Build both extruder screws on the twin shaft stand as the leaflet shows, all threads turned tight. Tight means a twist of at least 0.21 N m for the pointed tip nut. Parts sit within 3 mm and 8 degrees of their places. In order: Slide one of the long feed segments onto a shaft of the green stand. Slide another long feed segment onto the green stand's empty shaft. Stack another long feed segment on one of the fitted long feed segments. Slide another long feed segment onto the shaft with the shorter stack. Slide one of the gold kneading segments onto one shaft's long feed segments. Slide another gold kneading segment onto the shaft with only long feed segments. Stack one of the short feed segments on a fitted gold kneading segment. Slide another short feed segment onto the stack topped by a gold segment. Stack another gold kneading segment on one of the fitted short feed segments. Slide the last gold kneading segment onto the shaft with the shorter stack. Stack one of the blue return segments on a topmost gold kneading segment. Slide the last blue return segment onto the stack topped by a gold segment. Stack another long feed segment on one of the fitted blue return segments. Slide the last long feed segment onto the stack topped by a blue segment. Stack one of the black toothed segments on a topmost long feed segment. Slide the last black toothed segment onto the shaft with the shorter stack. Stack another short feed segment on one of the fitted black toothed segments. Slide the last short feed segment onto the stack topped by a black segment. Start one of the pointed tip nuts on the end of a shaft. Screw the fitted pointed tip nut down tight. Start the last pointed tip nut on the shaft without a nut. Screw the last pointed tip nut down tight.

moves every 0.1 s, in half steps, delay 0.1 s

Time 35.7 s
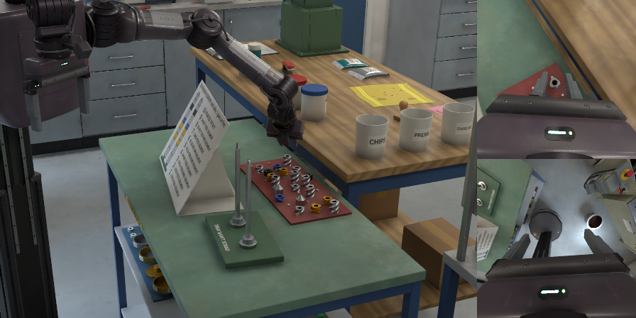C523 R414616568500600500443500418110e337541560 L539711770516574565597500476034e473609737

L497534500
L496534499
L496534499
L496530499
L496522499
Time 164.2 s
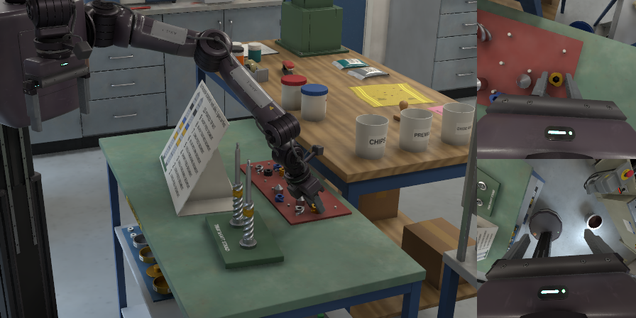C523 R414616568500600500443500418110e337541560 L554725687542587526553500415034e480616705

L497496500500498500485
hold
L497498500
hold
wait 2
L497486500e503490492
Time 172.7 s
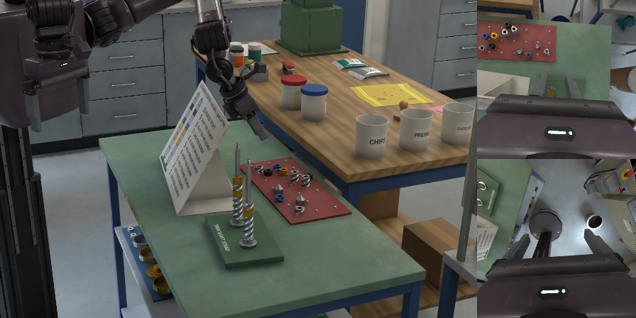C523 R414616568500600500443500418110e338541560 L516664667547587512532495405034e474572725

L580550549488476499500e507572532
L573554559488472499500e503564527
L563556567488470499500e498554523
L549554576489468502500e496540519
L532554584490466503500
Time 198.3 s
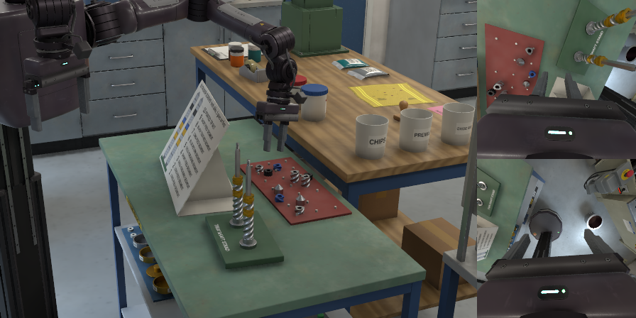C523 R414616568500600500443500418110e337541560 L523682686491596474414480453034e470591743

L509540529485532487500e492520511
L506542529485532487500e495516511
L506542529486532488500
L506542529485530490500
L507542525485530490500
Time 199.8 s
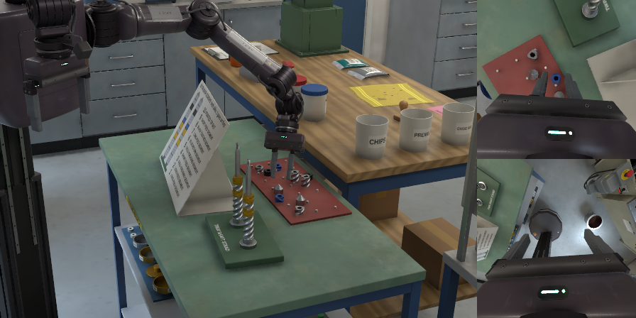C523 R414616568500600500443500418110e337541560 L529710703488587452403500524034e471603741

hold
L497508500
L497524498
L495534497
L495536497
L496538499
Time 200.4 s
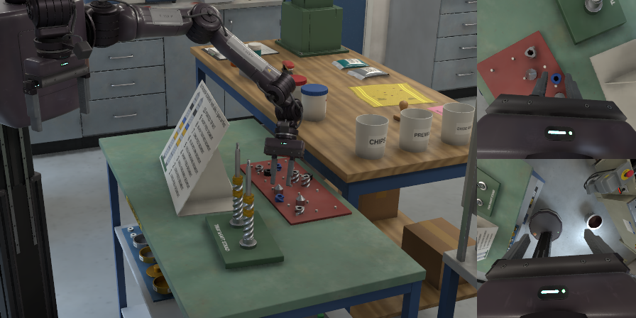C523 R414616568500600500443500418110e337541560 L529716703488587452403500524034e472605739

L496538499
L496534499
L496528499
L497516498
hold
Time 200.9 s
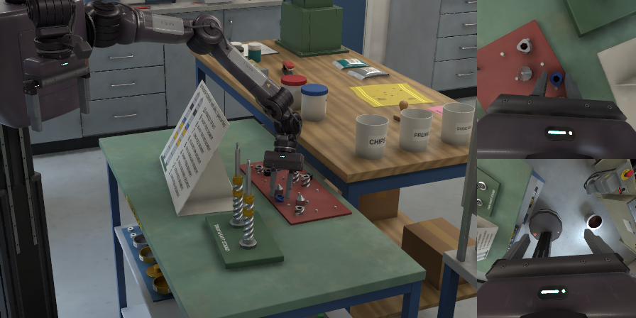C523 R414616568500600500443500418110e337541560 L528725702488587452403500524034e473612735

hold
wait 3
L497496498
hold
L496496499
hold
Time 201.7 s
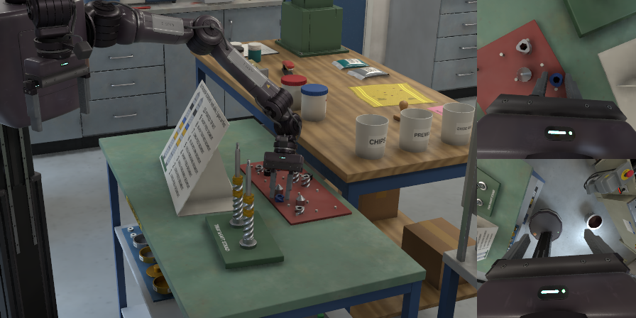C523 R414616568500600500443500418110e337541560 L528726702488587452403500524034e473613735

hold
L497498500500500500485
hold
hold
hold
hold
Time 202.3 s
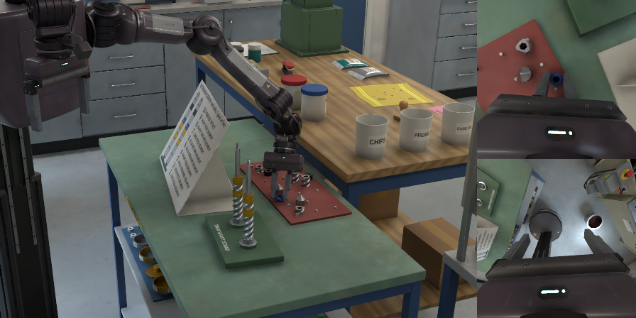C523 R414616568500600500443500418110e337541560 L528726702488587452403500524026e473613735

hold
L498490499
L497468498501500498490
L498444499
L498426499500498500500
L499424494499494502500
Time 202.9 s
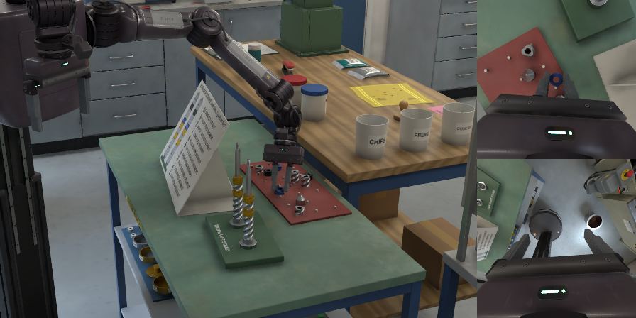C523 R414616568500600500443500418110e337541560 L528717702489587452403500523026e472608738

L505436486499488502500
L511444478500480500500
L513438468500472500500
L512432459500466500500
L509430453500464500500
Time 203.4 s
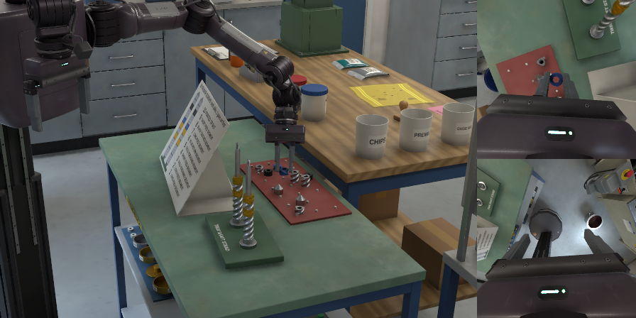C523 R414616568500600500443500418110e338541560 L531700696498587450400500505026e468600747

L501430450498464499500
L495432448498464499500
L489434446500464500500
L483438444500464500500
L478440445500464500500
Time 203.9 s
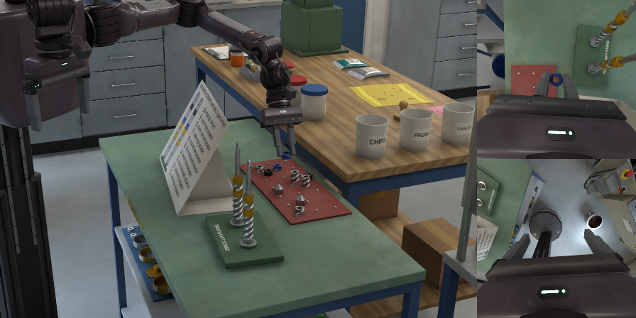C523 R414616568500600500443500418110e337541560 L531682682515587452405500470026e461598755

L470444445500464500500
L464448447500464500500
L458452448500464500500
L451454451498464499500
L443460452500464500500
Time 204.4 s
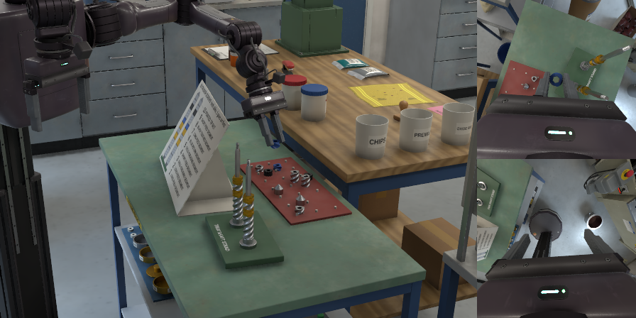C523 R414616568500600500443500418110e338541560 L522668668531587460420501440026e459597756

L440466457499464502500
L441474466499468502500e525482471
L446482476500472500500e525478471
L458486483500480500500
L471494489500488500500
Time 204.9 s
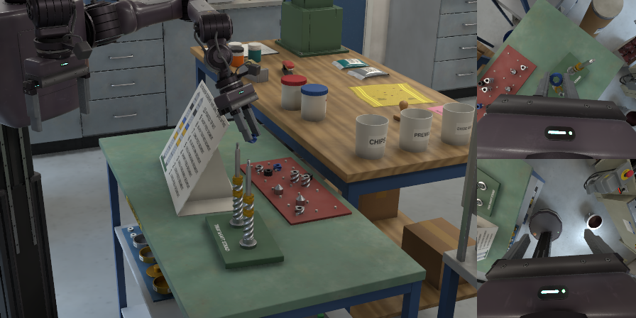C523 R414616568500600500443500418110e338541560 L507661658541586471442500419026e464594752

L485496497500494500500
L494498501
hold
hold
hold
L487498505
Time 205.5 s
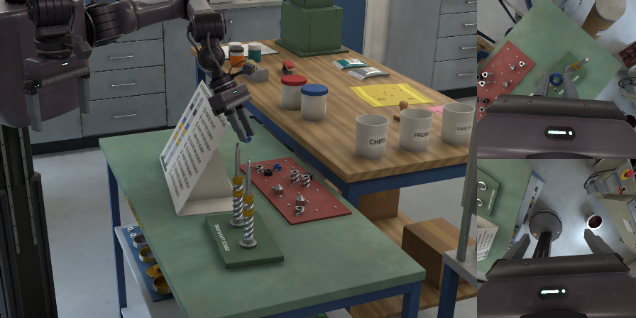C523 R414616568500600500443500418110e338541560 L505660658542586472445500416026e465592749

L479500509500498500500
L476500513
L476500513500498500500
L483502510
L488504506
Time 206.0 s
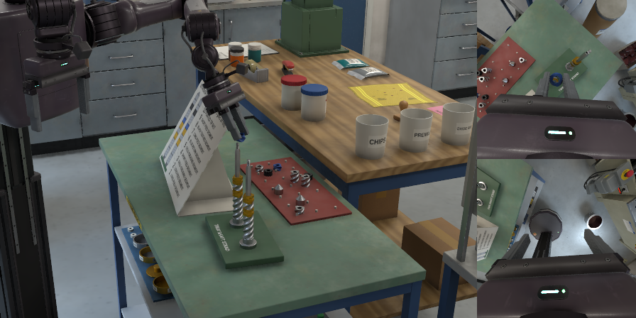C523 R413616568500600500443500418110e338541560 L500660660542586473446500416026e463593752

L493508503
L496512502
L497516500
L497518500
L497520500
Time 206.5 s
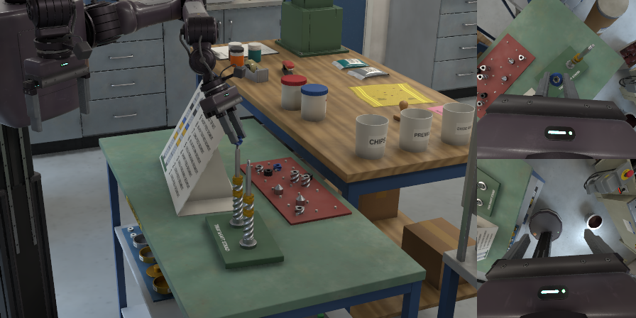C523 R414616568500600500443500418110e338541560 L499664661542587473446500416026e463594753

L497522500
L497522500
L497526500
L497538500
L497548500
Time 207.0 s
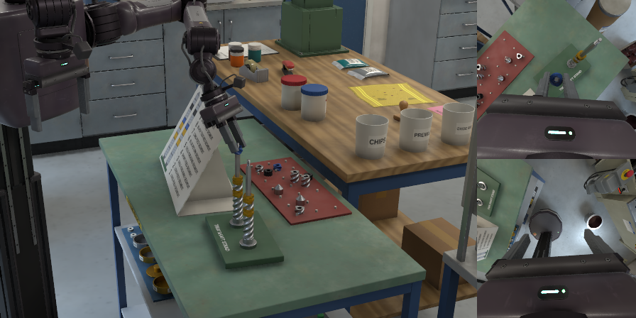C523 R414616568500600500443500418110e338541560 L499670661542586473446500416026e463596752

L497550500
L497548500
L497538500
L497526500
L498516499
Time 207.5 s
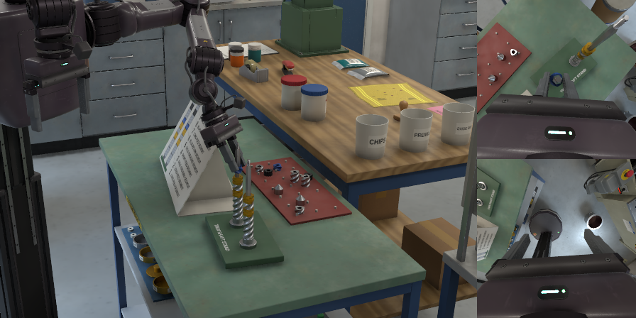C523 R414616568500600500443500418110e338541560 L499684661542587473446500416026e464598751

L496510499
hold
L497500500
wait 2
L497500500500500500510
L497500500500500500508
hold
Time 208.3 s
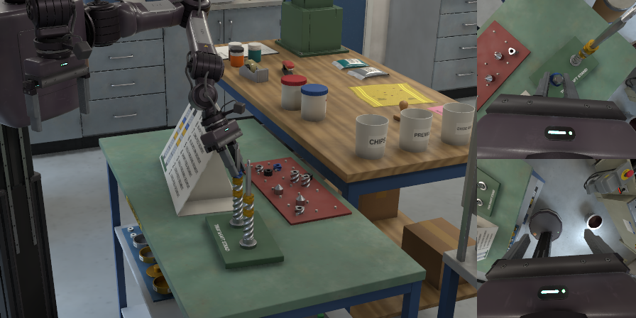C523 R414616568500600500443500418110e338541560 L499686661543586473446500416026e465599751

hold
hold
hold
L497486500
L497464500
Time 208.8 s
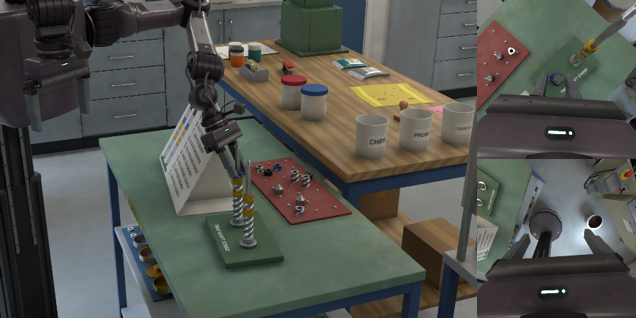C523 R414616568500600500443500418110e338541560 L499686661542586473446500416034e465599751

L498436499
L498412499
L497402500
L498402503502498501500
L504416512502494501500
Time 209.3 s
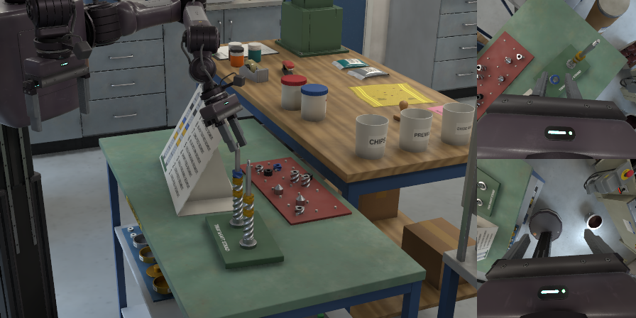C523 R414616568500600500443500418110e338541560 L499666661543586473446500416034e463596753

L510440524500490500500
L520464544500482500500
L533482565501474498500
L538494581501468498500
L538502588500466500500
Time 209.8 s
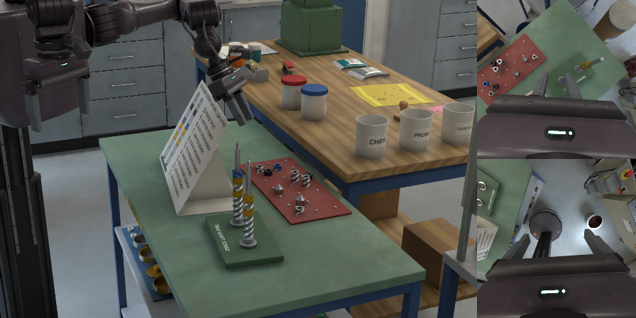C523 R414616568500600500443500418110e338541560 L505654672547586480461500408034e459595757

L540506589500464500500
L538512588500464500500
L534520587500464500500e473516518
Re503502502 L532526586501466498500e478518514
L532530586501466498500e479514512
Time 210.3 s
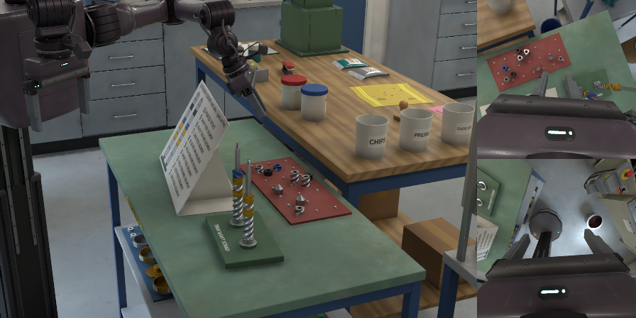C523 R414616568500600500443500418110e338541560 L516658697550587497494500400034e449599764

L528534586500464500500e483508507
L523542585502464501500
L524546581501464498500
L521552581501464498500
L519552580501466498500
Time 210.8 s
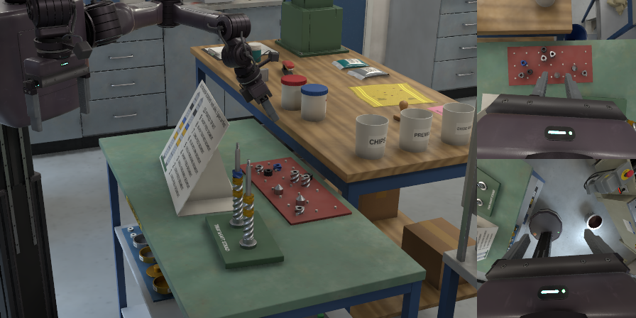C523 R414616568500600500443500418110e338541560 L525670720548587514528500404034e444602767

L515556576500466500500
L514560574500464500500
L511562571501464498500
L509564567501466498500
L505568565498466499500
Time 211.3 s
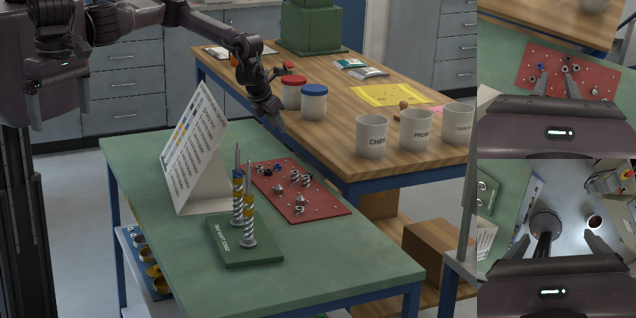C523 R414616568500600500443500418110e338541560 L530687741541586530558500419034e446601766

L502568563498466499500
L498564558501468498500
L498558548501472498500
L496546537500476500500
L495532524500484500500
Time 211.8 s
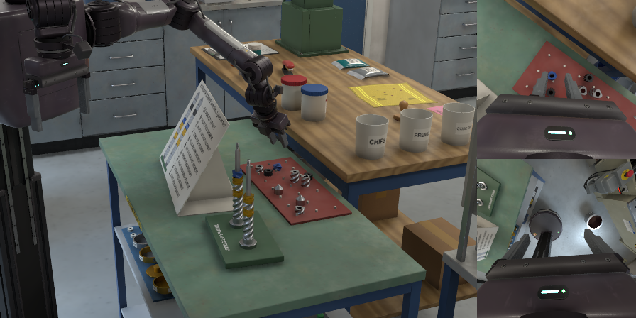C523 R414616568500600500443500418110e338541560 L531706757530586540580500439034e456600759

L495518514500490500500
hold
hold
hold
L498512499
L498528499
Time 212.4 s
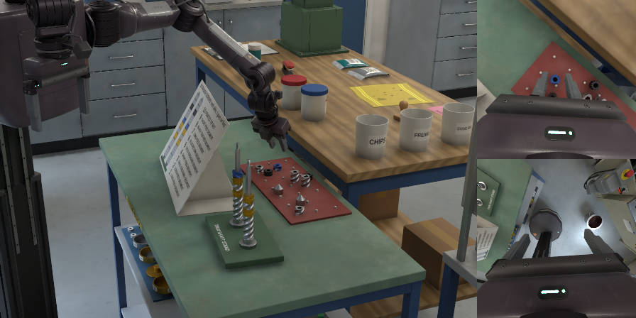C523 R414616568500600500443500418110e337541560 L531709760528586542583500445034e459601756

L496538499
L497538500e515516482
L496538499e515518482
L496536499e514518480
L496530499e513516482
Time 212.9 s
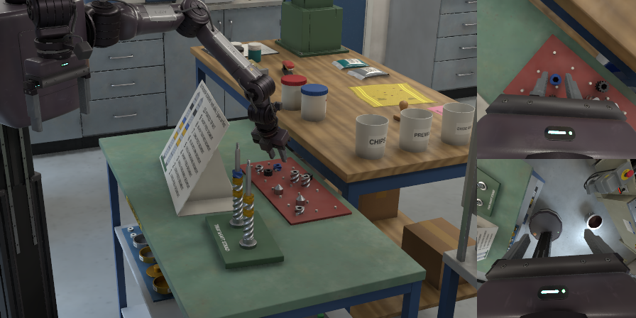C523 R414616568500600500443500418110e338541560 L530720760527587542583500445034e463604751

L494526501e513514482
L500512497
L498502499
hold
hold
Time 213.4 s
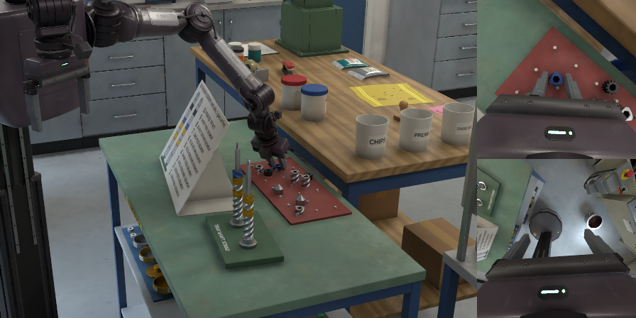C523 R414616568500600500443500418110e338541560 L530726760528586542583500445034e466607748

L497496500500500500486
hold
hold
hold
L498494499
L497472500
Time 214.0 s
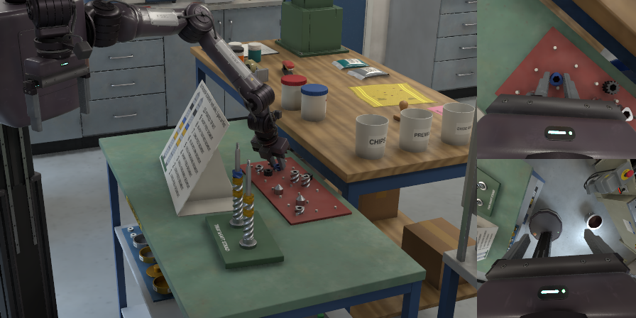C523 R414616568500600500443500418110e338541560 L530726760527587542583500445027e466607748

L497448498
L499428492498500499490
L500420483
L503430461500502500500
L509446435502504501500
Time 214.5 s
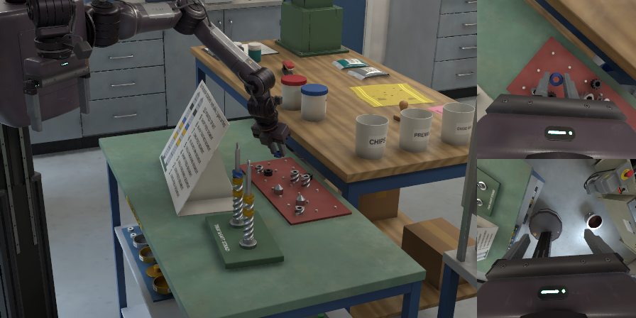C523 R414616568500600500443500418110e337541560 L531711758528587541583499444026e460602756

L513450416502506501500
L513448406500506500500
L508448403500506500500
L502450404501506498500
L497450400500506500500e538490453
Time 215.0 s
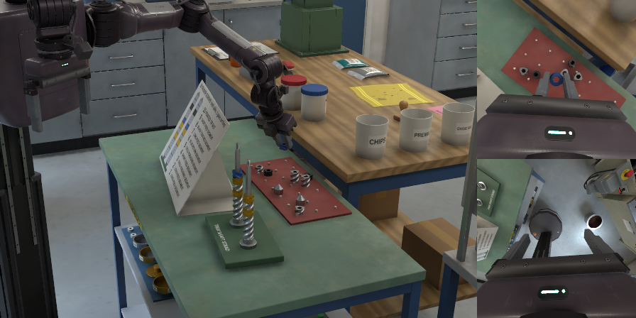C523 R414616568500600500443500418110e338541560 L534697736530587540580500440026e464601751

L494450401500506500500e540484447
L493452399
L490454400502504501500e539480434
L486456399502506501500e539468427
L481458398500506500500e535450419
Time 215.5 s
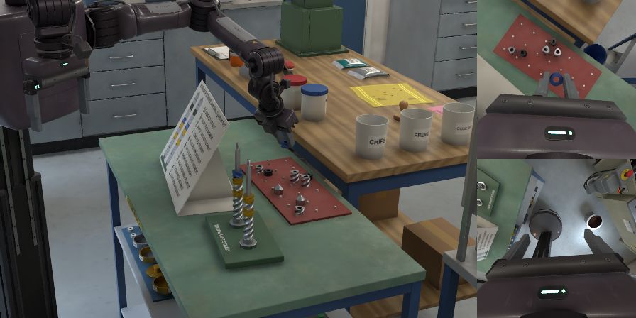C523 R414616568500600500443500418110e337542561 L533684708532586538577500436026e473597738

L478460399500506500500e528442415
L476458402500506500500e521440412
L472460402500506500500e515448410
L470462400500506500500e507454410
L466464403500506500500e501458408
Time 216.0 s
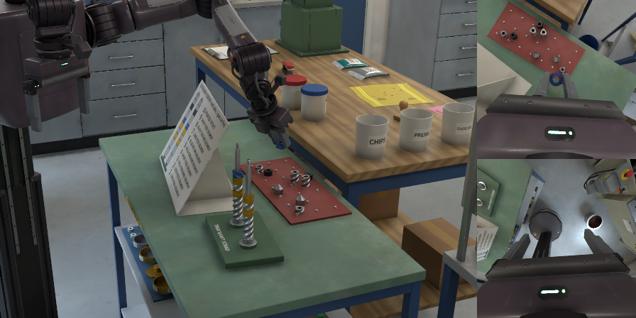C523 R414616568500600500443500418110e337541560 L527673680535586537573500432026e480582716

L462464402500506500500e494460408
L459466402499506502500e487462408
L458468404499506502500e478460406
L460472415e470458410
L462476429500504500500e468464421
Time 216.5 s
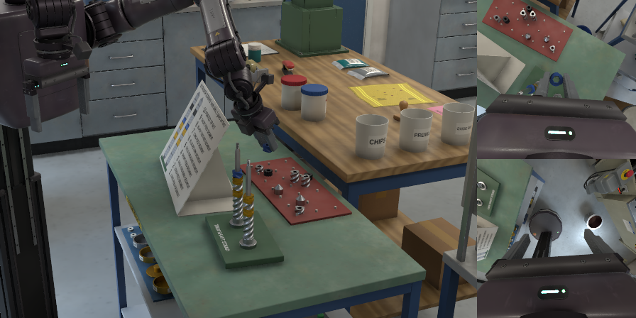C523 R414616568500600500443500418110e337541560 L517664653536586535569500428026e477570692

L471482448500504500500e469472439
L480488466e477482457
L490494486e487490476
hold
hold
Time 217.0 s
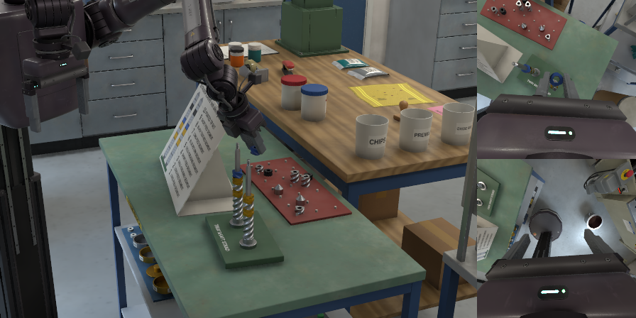C523 R413616567500600500443500418110e337541560 L510660640537586534567500426026e470562678

hold
hold
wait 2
L499500504
hold
hold
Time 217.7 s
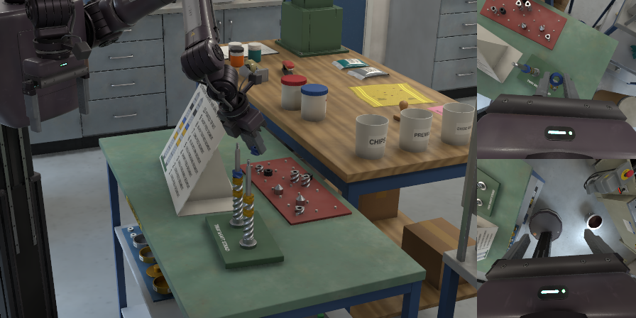C523 R413616568500600500443500418110e337541560 L511661640537586534567500426026e470562678

L499498502
hold
L494498498
L486496492500502500500
L479496488
L480498486
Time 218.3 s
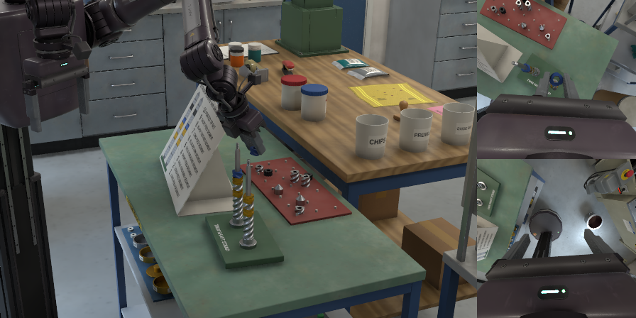C523 R413616568500600500443500418110e337541560 L510660639537586534567500426026e470562678

L482502487
L487506491
L492508497
L497510500
L499512502
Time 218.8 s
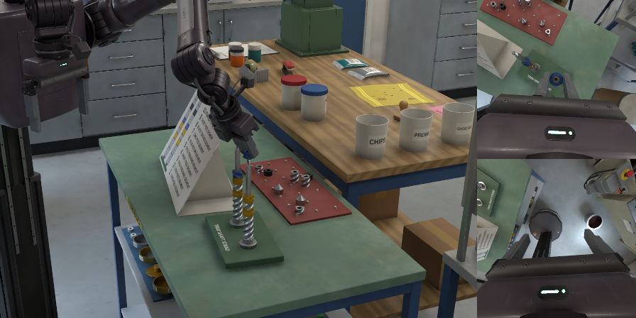C523 R413616567500600500443500418110e337541560 L506662636537586534567500426026e469563675

L499516504
L499520504
L498522503
L499524502
L499526502
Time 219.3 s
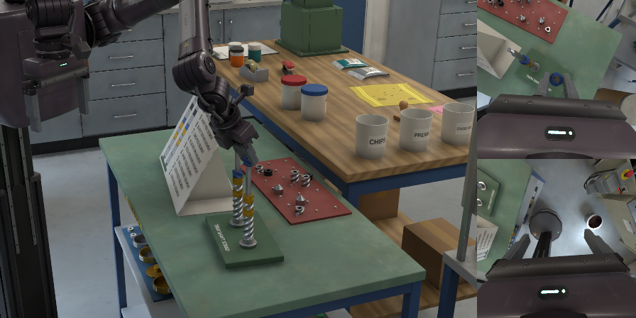C523 R413616568500600500443500418110e337541560 L506667636537586534567500426026e470566673

L499532502
L499542502
L498550503
L498552503e502532480
L499546502
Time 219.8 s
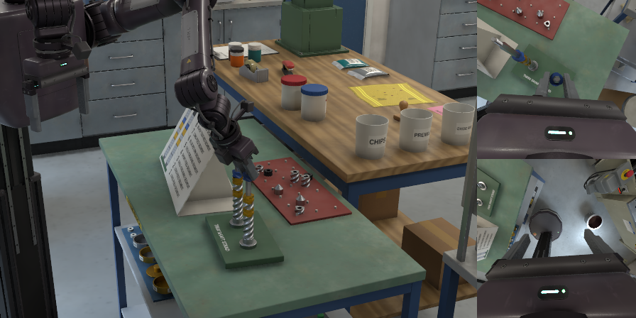C523 R413616568500600500443500418110e337541560 L506677636537586534567500426026e472573671

L499532502
L498520503
L498512503
L499508502
hold
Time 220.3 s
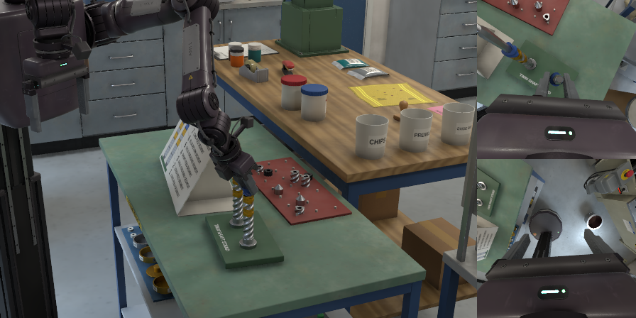C523 R413616568500600500443500418110e337541560 L506686636537586534567500426026e472578668

hold
hold
L499502502500500500510
L499502502500500500508
hold
hold
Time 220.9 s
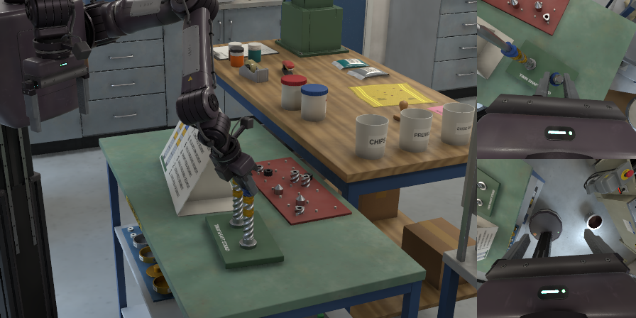C523 R413616568500600500443500418110e337541560 L506686636537586534567500426029e472578668

L499484502
L498462503
L498436503
L498412503
L498400503e485444521
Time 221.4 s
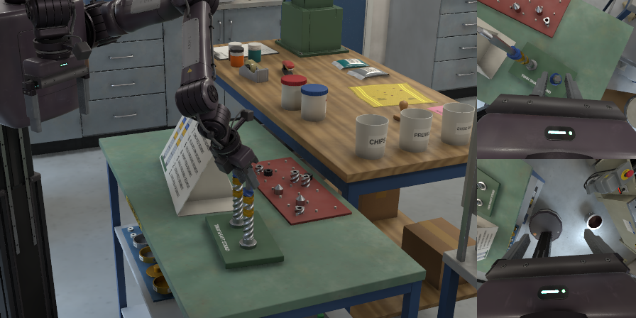C523 R413616568500600500443500418110e337541560 L506679636538586534567500426034e472574670

L501404506e481444521
L506422512500504500500
L514446525500508500500
L525472545500512500500
L539492567500518500500
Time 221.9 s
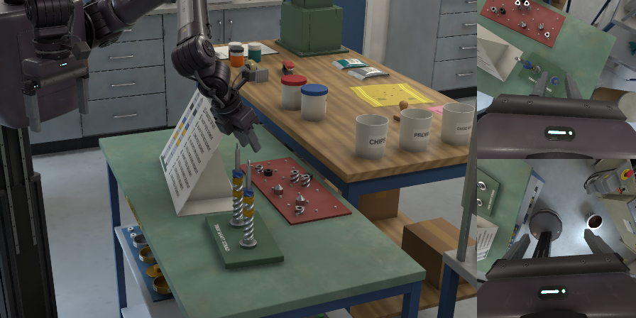C523 R413616567500600500443500418110e337541560 L507657638539586532564500423034e468560679

L549508583500524500500
L550518589500526500500
L547526590500526500500e519524602
L544534587500528500500e521550615
L543542584500528500500e517570622
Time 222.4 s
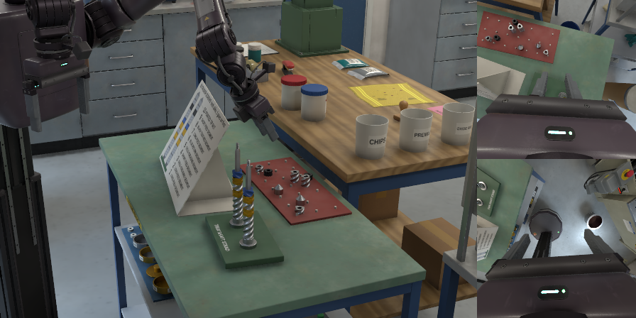C523 R413616568500600500443500418110e337541560 L520659659544586523546500411034e473560703

L540546582498528499500e505582621
L537550583500526500500e491586616
L534554580500526500500e478588607
L532556579501526498500e465586598
L531558578500528497500e456574586
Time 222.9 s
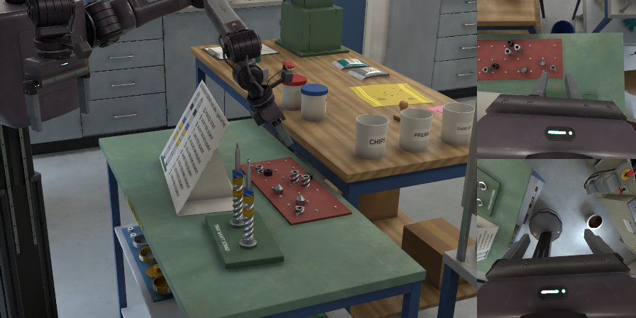C523 R414616568500600500443500418110e337541560 L532673682548587511522500402034e472582737

L530560575498528499500e455560571
L529560574500526500500e457548553
L529562574501526498500e464536541
L527560573498528499500
L527560573498528499500
